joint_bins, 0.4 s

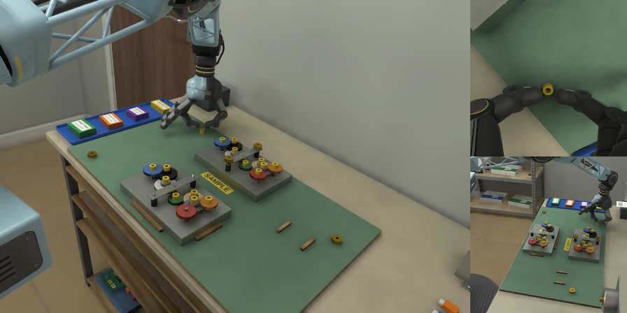R joints -1 75 33 57 -39 64 -97, 877 224 33, -9 -7 -99, -67 74 0, 16, tips 0 -21 158, 30 125 157, 0 18 160, -30 125 157. Torso joints 555. Camera 47 -420 596, 72 44 -54, 57 -82 10

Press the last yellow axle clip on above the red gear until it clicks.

129 129 128 130 128 123 128 26 128 128 128 128 128 128 128 128 128 128 128 128 128
